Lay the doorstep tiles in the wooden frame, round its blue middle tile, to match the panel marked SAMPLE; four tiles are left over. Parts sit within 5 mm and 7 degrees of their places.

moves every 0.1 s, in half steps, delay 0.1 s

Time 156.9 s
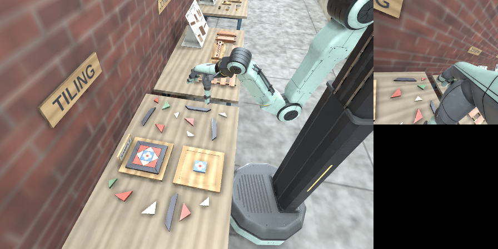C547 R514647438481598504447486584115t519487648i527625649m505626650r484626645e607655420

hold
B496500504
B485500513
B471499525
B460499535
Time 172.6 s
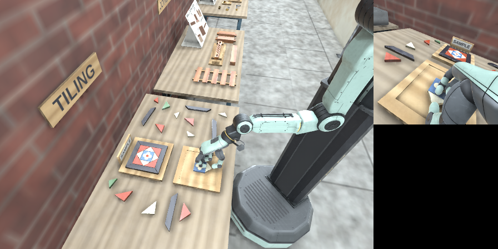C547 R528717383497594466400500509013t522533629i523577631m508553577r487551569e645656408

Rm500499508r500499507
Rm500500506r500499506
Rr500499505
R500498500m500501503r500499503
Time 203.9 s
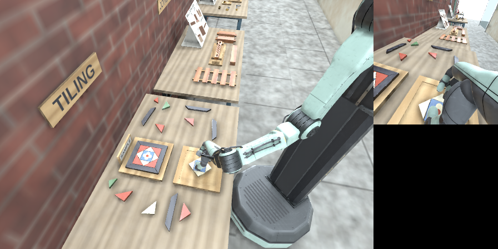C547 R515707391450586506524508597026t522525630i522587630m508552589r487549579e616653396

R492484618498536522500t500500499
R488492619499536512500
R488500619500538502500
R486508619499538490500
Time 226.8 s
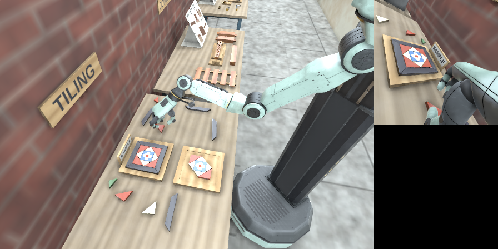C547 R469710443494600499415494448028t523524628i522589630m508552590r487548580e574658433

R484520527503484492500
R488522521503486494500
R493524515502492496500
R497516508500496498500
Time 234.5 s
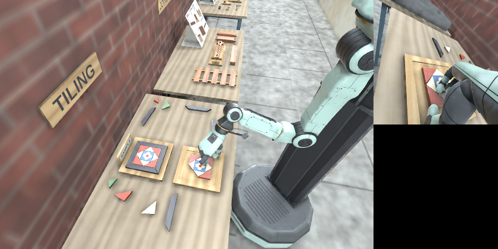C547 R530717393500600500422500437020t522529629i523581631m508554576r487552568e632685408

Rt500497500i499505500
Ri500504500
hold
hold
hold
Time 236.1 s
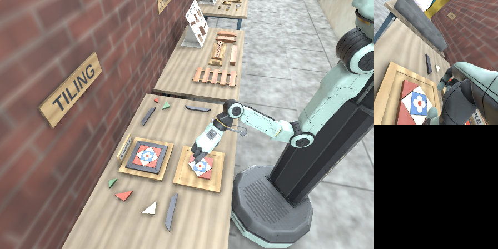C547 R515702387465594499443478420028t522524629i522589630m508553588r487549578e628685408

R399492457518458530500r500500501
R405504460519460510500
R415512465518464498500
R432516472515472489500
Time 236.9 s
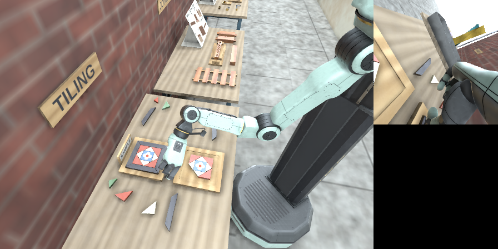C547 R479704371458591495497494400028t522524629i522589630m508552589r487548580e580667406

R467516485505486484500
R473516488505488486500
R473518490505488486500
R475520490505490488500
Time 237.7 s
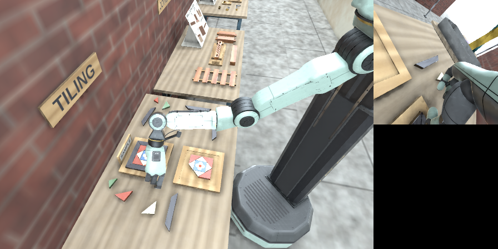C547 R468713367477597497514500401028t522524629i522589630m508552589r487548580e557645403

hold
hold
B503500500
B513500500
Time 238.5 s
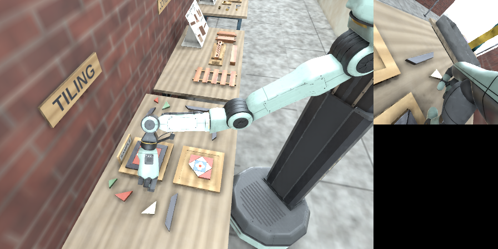C547 R456713360476597497514500401028t522524629i522589630m508552589r487548580e544646395

B549500501
B543500500
B534500500
B522500500
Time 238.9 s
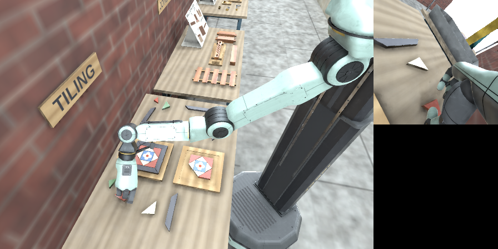C547 R439713350476597497514500401028t522524629i522589630m508552589r487548580e527645385

hold
hold
R504498502 B500500500
R498522500
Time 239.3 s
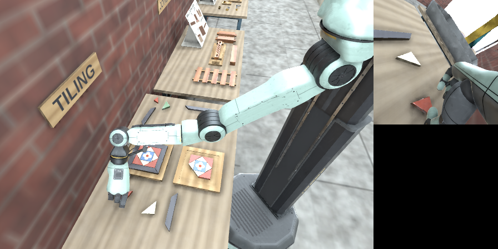C547 R436713348476597497514500401028t522524629i522589630m508552589r487548580e525645384

R490544497
R494540499
R500520502
R504508502
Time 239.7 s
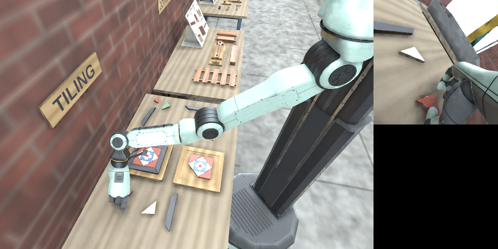C547 R435721348477597497514500401028t522524629i522589630m508552589r487548580e522641384

R500504500
R498506498
hold
hold
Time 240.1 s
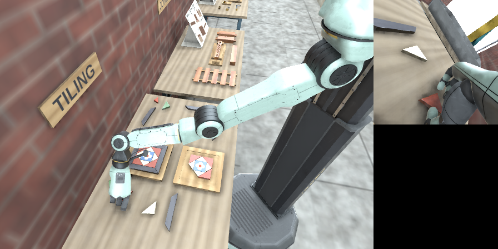C547 R435721348476597497514500401028t522524629i522589630m508552589r487548580e521640384

Rt500502500i500499500
Rt500505500i500496500
hold
Rt500504500i500496500
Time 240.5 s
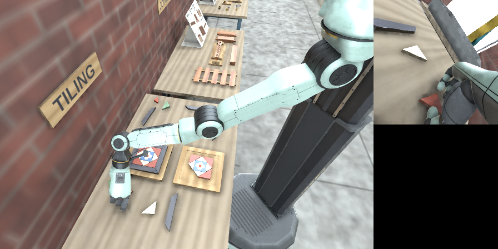C547 R435721348476597497514500401024t522526629i522587630m508552589r487548580e521640384

Rt500503500i501496500
Rt500497500i501496500
Ri501496501
Ri500496501
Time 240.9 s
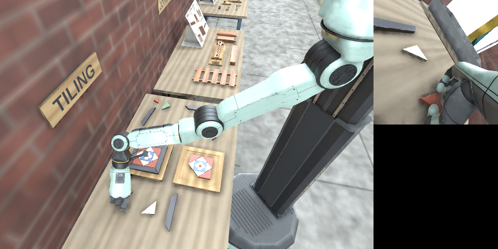C547 R435721348476597497514500401020t522528629i523582630m508552589r487548580e521640384

Ri500496500
Rt500502500i500499499
Rt500504499i500499498m500500498r500500498
Rt500506499i500497499m500500496r500500496
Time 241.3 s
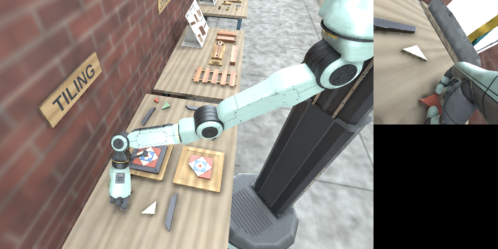C547 R435721348476597497514500401021t522526629i523579630m508552589r487548580e521640384

Rt500504499
Rm500500496r500500496
Rt500504498i501495498m500500496
Ri501494498r500501497
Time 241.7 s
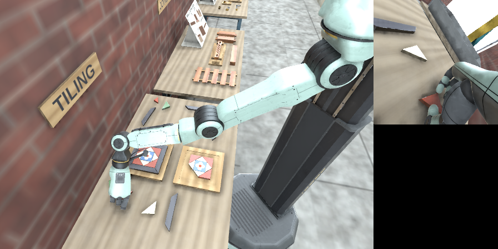C547 R435721348476597497514500401018t523529629i523580630m508552584r487549575e521640384

Rt500504498i501493497m500500497r500501497
hold
Rt500505498i501492497m500501497r500501497
R500498500
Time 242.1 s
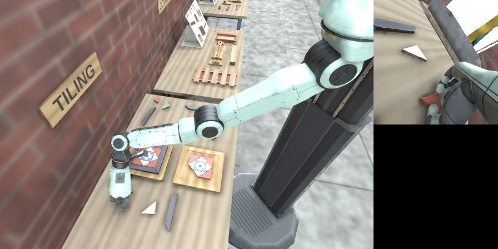C547 R435721348476597497514500401018t523530629i523580630m508553581r487550572e521640384

R500482500t500507497i502491496m500501497r500501498
R502466500i502490496r500501498
R512466505500506500500
R521474510500510500500m500500498
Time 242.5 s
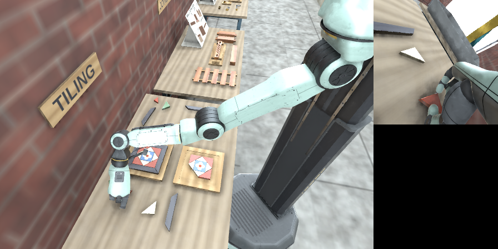C547 R435717348476597497514500401018t522530630i523580630m508554578r487551569e523643384

R525480510500512500500
R525480510500514500500
R525480510500514498500
R533484513500518500500
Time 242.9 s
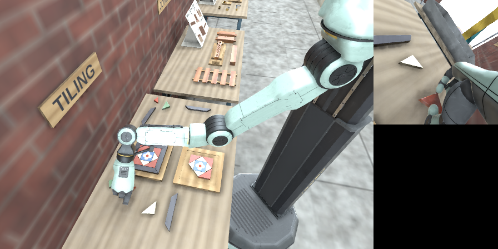C547 R440712350476597499505500400018t522530630i523580630m508554576r487551568e533655385

R545490518500522500500
R552496521500526500500
R552494521500526500500
R558496523500528498500
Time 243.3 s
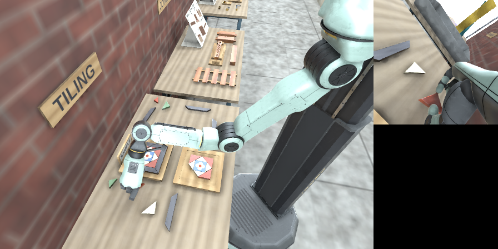C547 R449709354476597503488500401018t522530630i523580630m508554576r487551568e546666386

R568498528500534498500
R574500528500538500500
R582502531502542500500
R591502536502546498500
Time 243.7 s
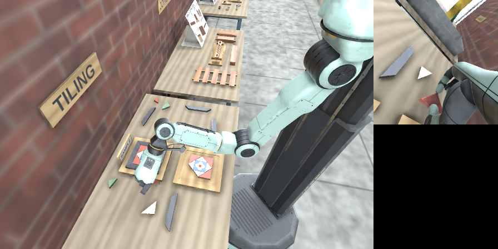C547 R466708361478597510460500409018t522530630i523580630m508554576r487551568e571679388

R597502538500550498500
R599502541500552500500
R601504541502552500500
R591510538502548498500
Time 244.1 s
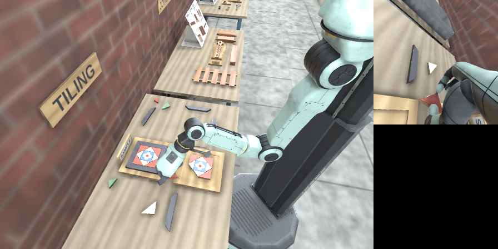C547 R485709369482597516432499427018t522530630i523580630m508554576r487551568e592684388

R577516533502540498500
R552520521502528498500
R527522512502516498500
R512516505
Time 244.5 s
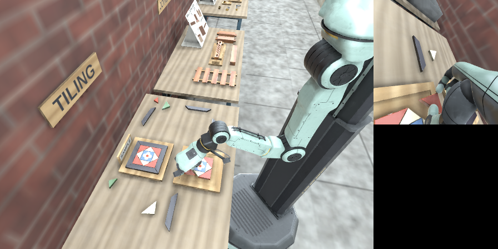C547 R502711376488597521413500451018t522530630i523580630m508554576r487551568e613685389

hold
hold
R500500500500500500500
hold
R500504500
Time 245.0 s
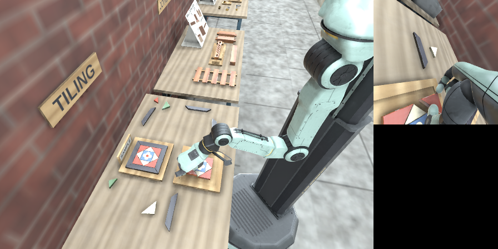C547 R504713377489597522412501453018t522530630i523580630m508554576r487551568e615685389

R500508502
R500510502500498500500
R500512500
R500510500
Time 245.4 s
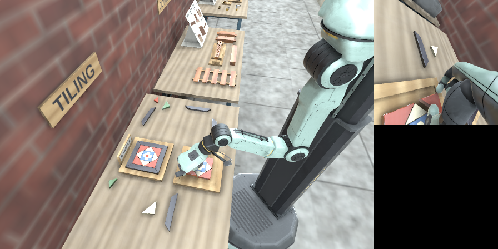C547 R504715377489597522412501453018t522530630i523580630m508554576r487551568e616685389

R502508500
R504504502
R504502502
R504502502
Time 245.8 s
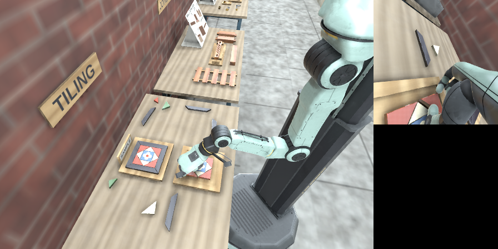C547 R504717377489597522412501453018t522530630i523580630m508554576r487551568e617684389

R504502502
R502500502
hold
hold
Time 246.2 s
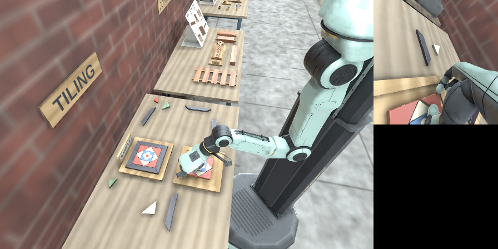C547 R505717377489597522412500453018t522530630i523580630m508554576r487551568e618684389

R500502500
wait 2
Rt500506497i501493497r500501499
Rt500502499i500497499r500500499
Rt500499500i500501500r500499500
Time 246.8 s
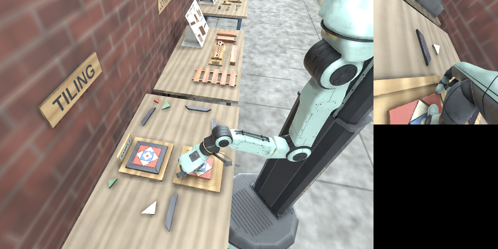C547 R505717377489597522412501453018t522530630i523580630m508554576r487552568e618684389

Rr500499501
Rt500498500i500501500
Rt500498500i500502500m500500501
Rt500497500i499504500
Rt500497500
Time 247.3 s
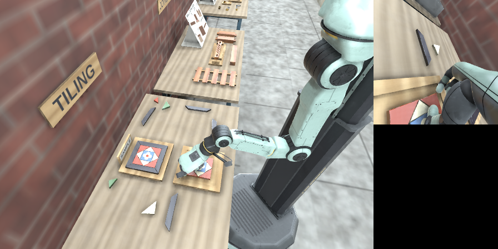C547 R505717377489597522412501453021t522528629i523581631m508554576r487551568e618684389

Ri500502500
hold
hold
R500498500
hold
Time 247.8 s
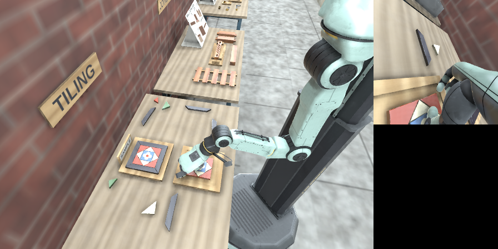C547 R505717377489597522412501453025t522525629i523585631m508554577r487551568e618684389

Rt500501500i499501500m500499504r500499504
R500498500m500500507r500499506
R498484504500504502500t500502500m500500507r500499507
R493468511499508506500t500502499i500498500m500500509r500499508
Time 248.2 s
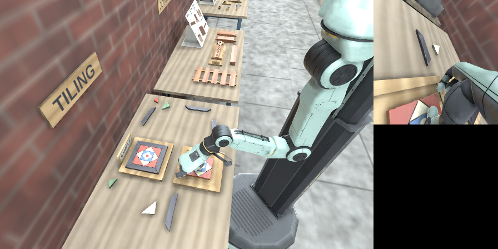C547 R505715378489597522411500454024t522526629i522585631m508553583r487550574e617684389

R481462535497520512500t500503499i500499500
R467460561492534519500t500503499i500497499m500499504r500499502
R459462585492546527500t500501500i500499500r500500501
R455466599491552531500t500501500
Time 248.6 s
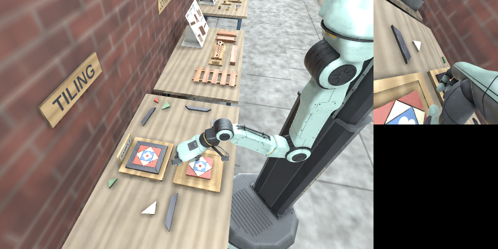C547 R498707390480596521404485476020t522529628i523583630m508552589r487548579e618684388

R459470609491554533500t500502499i500497499m500500499r500500499
R464474613493554532500t500500501i500499500m499500500r500499500
R472480616494554528500t500501500i500499500
R480484619492552525500m500500501r500500501
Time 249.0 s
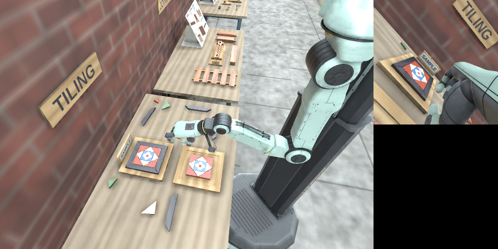C547 R489701415468592524408464518018t522530629i523582630m508552589r487548579e617684387

R490488622490552521500
R499492624489554517500
R510496623487554513500
R520500622485556511500
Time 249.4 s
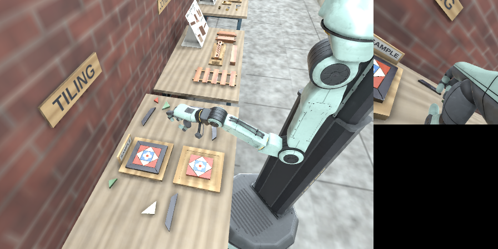C547 R488699439466590527425457551017t522531628i523582630m508552590r487548580e612685387

R534506619482560504500
R544510614476562500500
R553516607474562496500
R560524599471564489500
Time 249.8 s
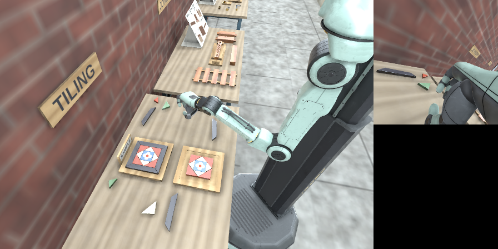C547 R498701467477595523462469587017t522531628i523582630m508552590r487548580e599685392

R563532588469566485500
R564538576469564483500
R555542559473556484500
R544542544479546484500
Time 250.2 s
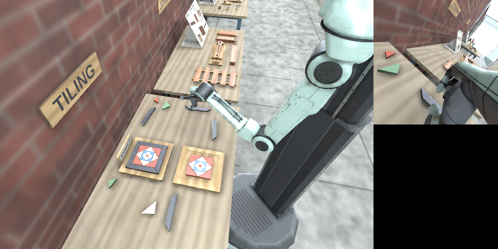C547 R511708482492599509500491600017t522531628i523582630m508552590r487548580e589683400

R530538527487530489500
R515530511493516493500
R506518503
R502506500500502498500
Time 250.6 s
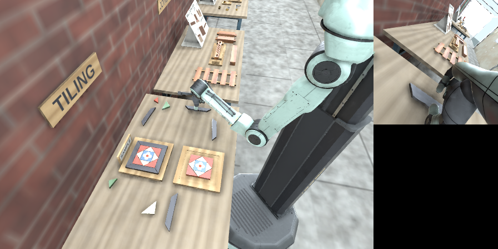C547 R517716487499600500519500598017t522531628i523582630m508552590r487548580e582681406

R500500500
hold
R500500500
R502508500500502500500
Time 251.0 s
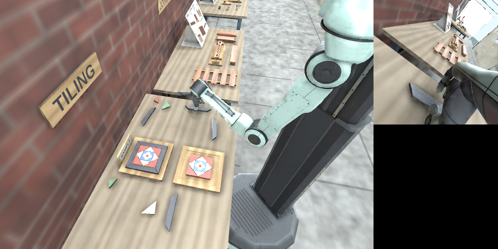C547 R517716487500600500520500598017t522531628i523582630m508552590r487548580e582681406

R504518500500504500500
R504520500
R502518500500502500500
R500514500
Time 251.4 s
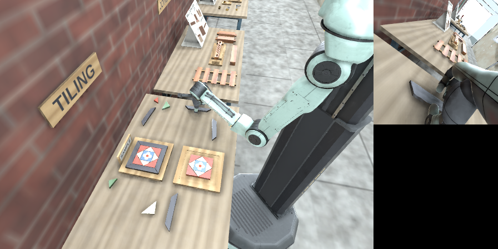C547 R517720487500600500522500598017t522531628i523582630m508552590r487548580e582681406

R500508500
R500504500
hold
hold
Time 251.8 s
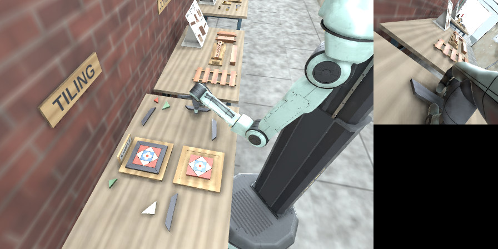C547 R517722487500600500522500598017t522531628i523582630m508552590r487548580e583681406

Rt500501500i500499500
Rt500504500i501495500
hold
Rt500504500i501495500
Ri500495500
Rt500502500
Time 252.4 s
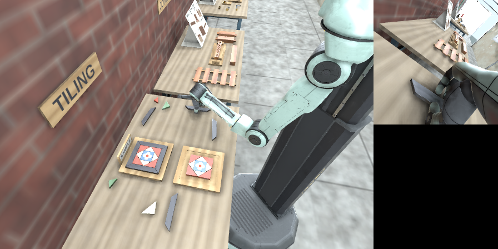C547 R517722487500600500522500598010t522535628i524576630m508552590r487548580e583681406

Rt500497500i500495500
Ri500498500
Rt500503499i500497499m500500499r500500499
Rt500510497i501494496m500500496r500500496
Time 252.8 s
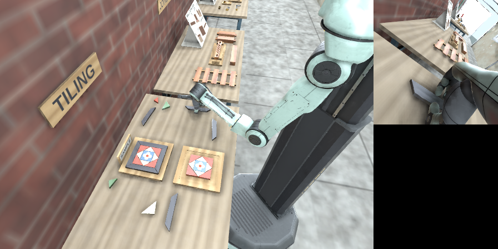C547 R517722487500600500522500598009t522534628i524572630m508552589r487548580e583681406

Rt501513496i502490495
Ri502489494m500500496r500500496
Rt501512495i502488494m500500496r500500497
Rm500500496r500500497
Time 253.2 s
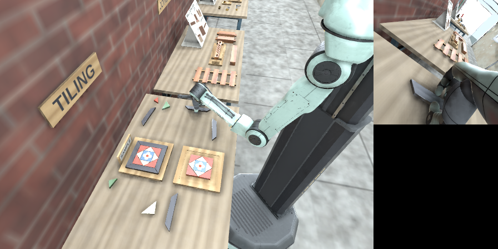C547 R517721487500600500522500598008t522536629i524573631m508552585r487548575e583681406

Rm500500496r500500497
Rm500500496r500501497
hold
R500500500m500500496r500501497
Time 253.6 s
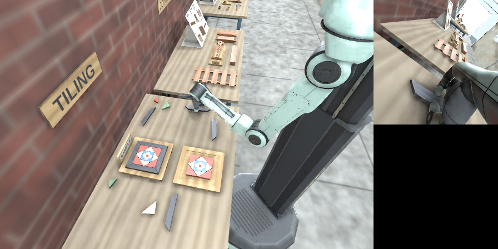C547 R517721487500600500522500598008t522536629i524573631m508552579r487549571e582681406

R500484500
R500466496500498500500
R494452473500488500500m500502499r500501498
R489450443500474500500
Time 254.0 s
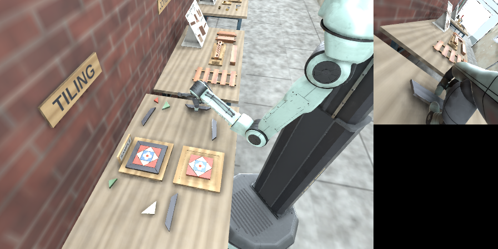C547 R517715485500600500518500598008t522536629i524573631m508553576r487550569e583681405

R483460412500462498500
R479476392500452498500r499501499
R478488382498446500500
R476496380498444500500
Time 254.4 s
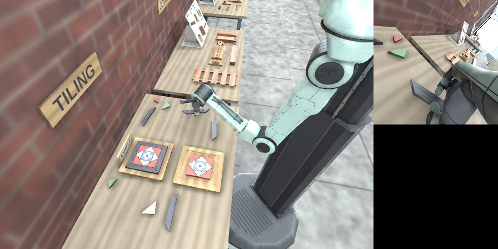C547 R513709466501600501489499599009t522536629i524573631m508554576r486551567e589683398

R476500380498444500500
R478502378498446500500
R476502378498446502500
R476502380496444502500
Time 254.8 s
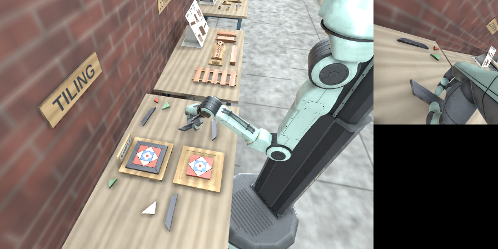C547 R508709439501600502450499586009t522536630i524573631m508554576r486551567e601685390

R476500380496444500500
R476500378496444500500
R476504378496444500500
R476506382498446502500
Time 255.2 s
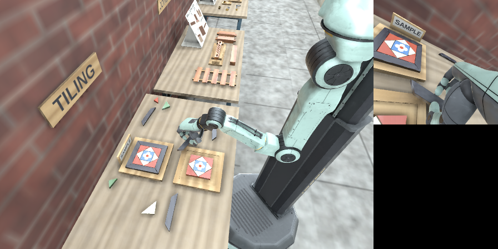C547 R502709409501600501415500553009t522536630i524573631m508554576r486551567e609685388

R481508396498452502500
R485512414496460500500
R489516443496474500500
R491516467496484500500
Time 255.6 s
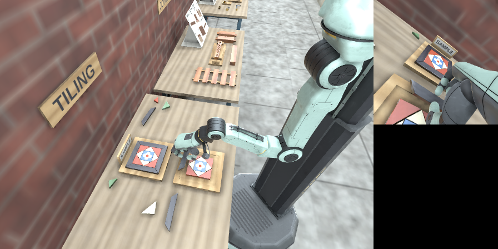C547 R499711391500600502404500527009t522536630i524573631m508554576r486551567e609685389

R495512484
R499504494498498502500
hold
hold
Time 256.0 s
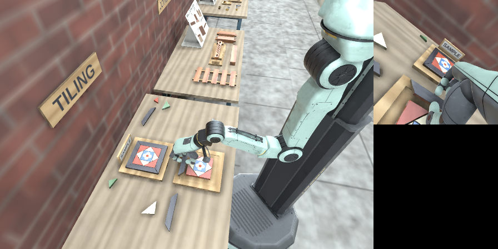C547 R498713388500600500403500523009t522535630i524573631m508554576r486551567e609685389

hold
R500502502t501513493i502489495
R500508502
R502510502
R502510502
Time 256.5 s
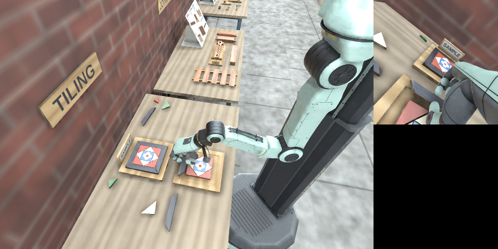C547 R498714389500600500403500523009t522536629i524573631m508554576r486551567e610685389

R500510500
R502508498
R504506498
R508504499
